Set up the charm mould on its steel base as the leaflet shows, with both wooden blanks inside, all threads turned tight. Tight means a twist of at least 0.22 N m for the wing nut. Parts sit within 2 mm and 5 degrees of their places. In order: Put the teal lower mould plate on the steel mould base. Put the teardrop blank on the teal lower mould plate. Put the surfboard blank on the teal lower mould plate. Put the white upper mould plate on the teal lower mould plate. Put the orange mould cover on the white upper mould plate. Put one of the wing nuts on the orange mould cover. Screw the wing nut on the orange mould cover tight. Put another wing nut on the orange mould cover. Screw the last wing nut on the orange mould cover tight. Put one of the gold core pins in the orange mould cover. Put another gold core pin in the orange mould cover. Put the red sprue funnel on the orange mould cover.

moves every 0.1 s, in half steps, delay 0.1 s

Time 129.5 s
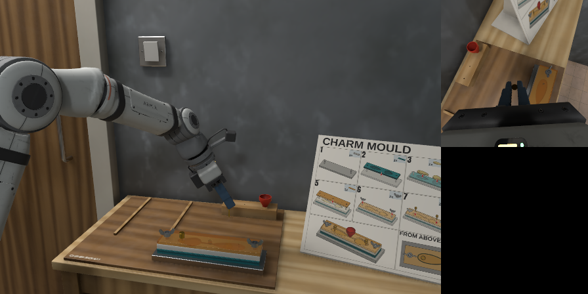C516 R510599443549587508515500401012e433518365

R495506408500528500500
R497510434498520499500
R500512456498514499500
R501508479
hold
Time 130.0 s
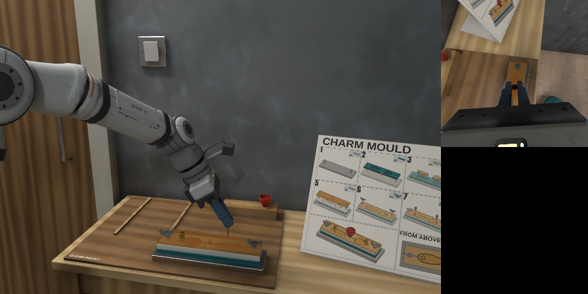C516 R509601428550586500500500400012e430515358

hold
hold
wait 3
R515502499
R532504500
R535510501
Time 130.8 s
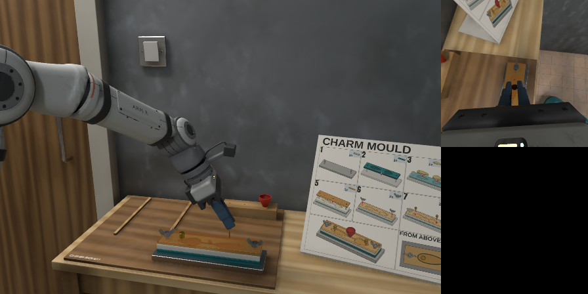C516 R512601428550587500500500400012e432516358

R525512500
R511508499500500500500
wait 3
R500500500
R500502500
R500504500
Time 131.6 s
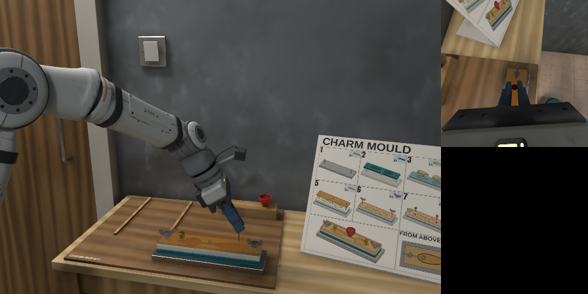C516 R515603428550587500500500400012e434517360

R500508500
R500510500
R500512500
R500512500
R500512500
